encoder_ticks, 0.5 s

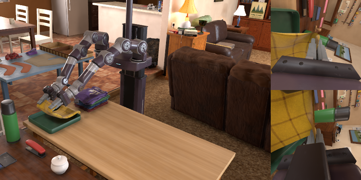R joints -11 77 29 29 14 -21 -99, 773 -69 930, 91 9 -41, 41 0 91, 7. L joints -13 77 27 28 16 -19 -101, 777 51 940, 91 -11 -40, 40 -1 91, 7. Torso joints 803. Base. Camera 1645 1269 1711, -75 -52 -40, -58 81 5
1922,2919,2378,2373,2209,1812,925,7,1905,2924,2359,2364,2233,1830,899,7,803,0,0,2048

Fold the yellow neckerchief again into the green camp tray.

1924,2970,2328,2344,2222,1838,909,4,1907,2975,2307,2339,2251,1855,879,7,803,0,0,2048
